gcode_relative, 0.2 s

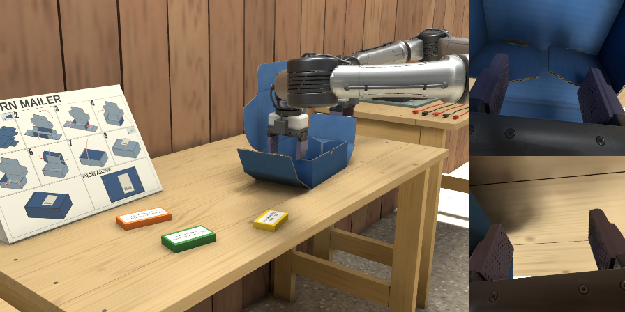R 543 -223 109, 0 0 -100, -4 -100 0, 80. L 552 150 88, 1 0 -100, -100 4 -1, 74. Camera -55 1379 451, 51 -82 -26, -85 -53 0

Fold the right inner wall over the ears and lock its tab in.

T1 G91 G1 X0.9 Y25.5 Z13.9
T2 G91 G1 X0.0 Y-0.1 Z0.0 A0.0 B0.0 C0.0 S74.2
